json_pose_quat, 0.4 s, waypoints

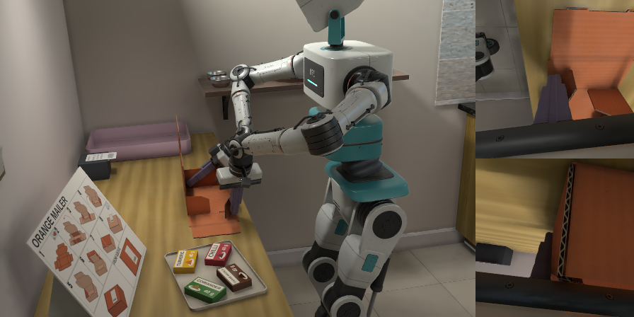R 553 -165 826, 81 -2 -58, 2 100 0, 9. L 440 117 833, 8 -38 -92, 99 16 2, 0. Base. Camera 657 1623 1554, -15 -93 -34, -98 17 -5
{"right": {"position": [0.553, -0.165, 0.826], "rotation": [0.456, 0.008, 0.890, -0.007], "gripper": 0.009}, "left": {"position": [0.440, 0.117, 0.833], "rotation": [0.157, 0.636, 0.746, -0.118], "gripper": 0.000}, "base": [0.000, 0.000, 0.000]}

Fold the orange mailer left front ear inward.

{"right": {"position": [0.553, -0.164, 0.825], "rotation": [0.462, 0.005, 0.887, -0.006], "gripper": 0.006}, "left": {"position": [0.471, 0.056, 0.833], "rotation": [0.126, 0.636, 0.748, -0.143]}}
